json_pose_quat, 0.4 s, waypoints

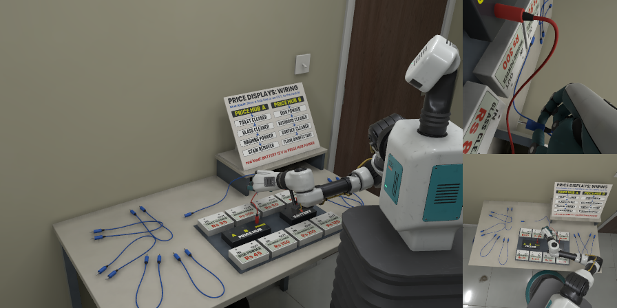R 357 -479 92, 16 -85 -51, 99 15 7, 1, tips 18 34 106, 19 56 108, 6 45 63, -10 43 56, -22 42 51. Base. Camera 565 958 899, -7 -90 -42, -100 7 2
{"arm": {"position": [0.357, -0.479, 0.092], "rotation": [0.396, 0.578, 0.647, -0.301], "gripper": 0.001, "thumb": [0.018, 0.034, 0.106], "index": [0.019, 0.056, 0.108], "middle": [0.006, 0.045, 0.063], "ring": [-0.010, 0.043, 0.056], "little": [-0.022, 0.042, 0.051]}, "base": [0.000, 0.000, 0.000]}

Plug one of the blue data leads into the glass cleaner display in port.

{"arm": {"position": [0.357, -0.479, 0.075], "rotation": [0.379, 0.582, 0.653, -0.302], "gripper": 0.000, "thumb": [0.019, 0.040, 0.103], "index": [0.020, 0.051, 0.105], "middle": [0.007, 0.045, 0.063]}}
